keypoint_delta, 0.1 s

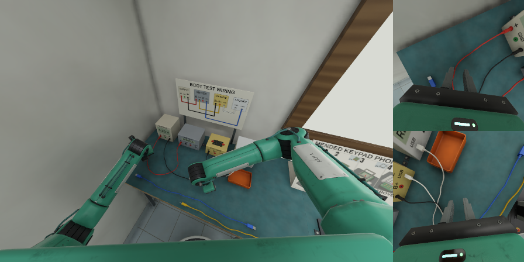R 85 686 296, 39 90 19, 24 11 -97, 24. L -318 687 461, -21 91 36, 85 -1 53, 24. Base. Camera 775, 0 71 71, 100 0 0

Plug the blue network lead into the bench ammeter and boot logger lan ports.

R535501470515503477501500475 L505500480482500496490500485 B500500500
